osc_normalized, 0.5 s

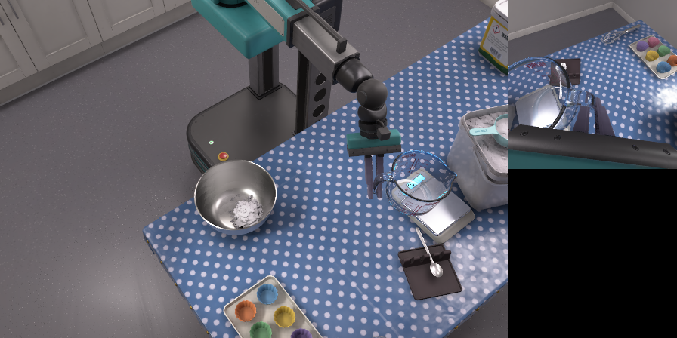R 159 812 151, 25 49 -84, 82 -57 -9, 11. Camera 778 1215 1282, -30 -48 -82, -81 58 -4

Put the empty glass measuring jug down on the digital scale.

[-0.372, 0.167, -0.351, 0.050, 0.098, 0.010, 1.00]
